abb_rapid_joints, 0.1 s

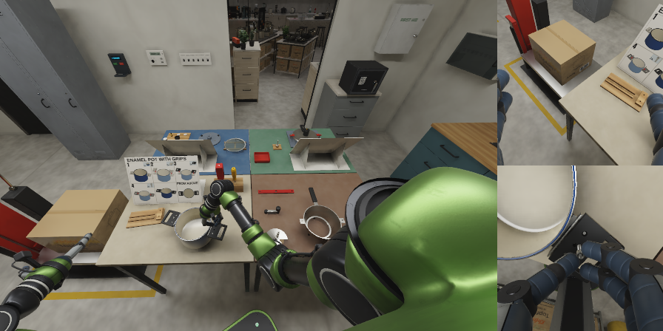R joints -6 13 89 40 -96 103, 544 -98 1041, -1 0 -100, 0 -100 0, 0, tips 0 -9 146, 12 10 147, -12 6 146. L joints 31 -1 129 53 -84 68, 561 367 1266, 82 22 -53, 25 -97 0, 126, tips 0 75 145, 12 -74 147, -12 -74 147. Torso joints 839. Base. Camera 104 -39 1848, 61 -35 -71, -50 -87 0
T_ROB_R: MoveAbsJ [-6.3,13.5,89.5,40.0,-96.2,103.4], vmax, fine, tool0;
T_ROB_R: g_MoveTo 0.3;
T_ROB_R: Set_thumb [0.0,-9.3,146.1];
T_ROB_R: Set_index [11.5,10.1,147.5];
T_ROB_R: Set_middle [-11.5,6.2,146.0];
T_ROB_L: MoveAbsJ [30.8,-1.4,129.0,53.4,-83.8,67.8], vmax, fine, tool0;
T_ROB_L: g_MoveTo 126.1;
T_ROB_L: Set_thumb [0.0,75.2,145.4];
T_ROB_L: Set_index [11.5,-74.1,146.5];
T_ROB_L: Set_middle [-11.5,-74.1,146.5];
Set_torso [839.3];
Set_base [0.0,0.0,0.0];

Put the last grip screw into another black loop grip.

T_ROB_R: MoveAbsJ [-6.9,13.5,89.0,39.4,-95.7,103.6], vmax, fine, tool0;
T_ROB_R: g_MoveTo 0.4;
T_ROB_R: Set_thumb [0.0,-7.5,145.1];
T_ROB_R: Set_index [11.5,6.0,146.1];
T_ROB_R: Set_middle [-11.5,6.4,146.0];
T_ROB_L: MoveAbsJ [30.8,-1.3,128.9,53.3,-83.8,67.8], vmax, fine, tool0;
Set_base [-0.1,-0.1,0.0];
